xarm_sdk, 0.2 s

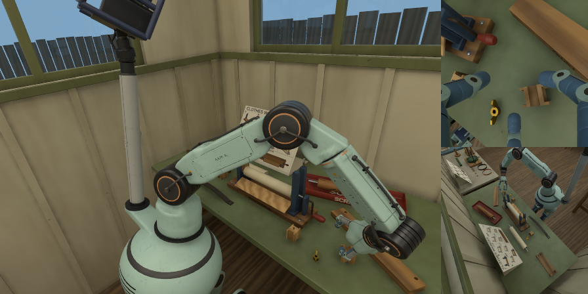R 298 -395 98, 43 52 -74, -9 -79 -61, 65, tips 0 -41 147, 36 20 146, -35 20 146. Base. Camera -347 -580 740, 57 68 -45, 74 -67 -8
arm.set_servo_cartesian([297.7, -395.2, 98.2, -140.4, -16.8, -19.8])
arm.set_gripper_position(391)
arm.move_thumb(0.0, -40.9, 146.6)
arm.move_index(35.5, 20.0, 146.4)
arm.move_middle(-35.2, 19.9, 146.3)
base.move(0.0, 0.0, 0.0)

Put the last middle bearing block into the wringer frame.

arm.set_servo_cartesian([295.5, -393.1, 97.2, -158.9, -15.4, 0.5])
arm.set_gripper_position(393)
arm.move_thumb(0.0, -40.7, 146.6)
arm.move_index(36.0, 19.9, 146.4)
base.move(-0.1, 0.0, 0.0)
